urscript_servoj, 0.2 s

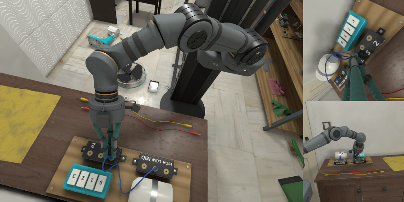R joints -5 65 62 54 23 70 -85, 636 -378 81, 59 13 -80, -17 -95 -28, 14. Torso joints 705. Camera 709 -266 594, -52 -3 -85, -20 98 9
servoj([-0.0880, 1.1419, 1.0825, 0.9400, 0.4008, 1.2167, -1.4847])
rq_move(227)
set_torso([0.705])

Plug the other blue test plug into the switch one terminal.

servoj([-0.0903, 1.1433, 1.0879, 0.9407, 0.4009, 1.2092, -1.4836])
rq_move(255)
